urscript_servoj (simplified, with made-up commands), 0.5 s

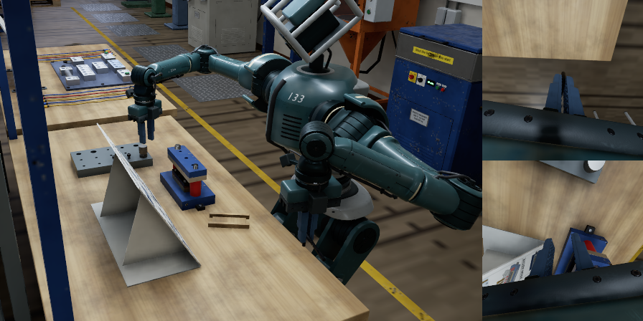R joints 92 78 -91 110 -89 91 91, 398 -383 155, -1 0 -100, -85 -53 0, 28. L joints 139 97 -116 127 -80 111 -66, 287 400 239, 0 -1 -100, -99 16 0, 5. Torso joints 381. Base. Camera 789 1099 809, -40 -81 -43, -90 43 4
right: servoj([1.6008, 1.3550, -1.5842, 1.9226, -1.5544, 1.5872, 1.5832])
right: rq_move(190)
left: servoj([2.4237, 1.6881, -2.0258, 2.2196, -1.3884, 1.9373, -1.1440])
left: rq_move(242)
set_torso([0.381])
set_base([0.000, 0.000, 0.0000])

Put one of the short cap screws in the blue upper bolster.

right: servoj([1.5672, 1.2182, -1.6902, 1.3790, -1.5576, 1.4529, 0.7477])
left: servoj([2.3833, 1.6809, -1.9799, 2.2163, -1.3791, 1.9382, -1.1427])
left: rq_move(255)
set_torso([0.379])
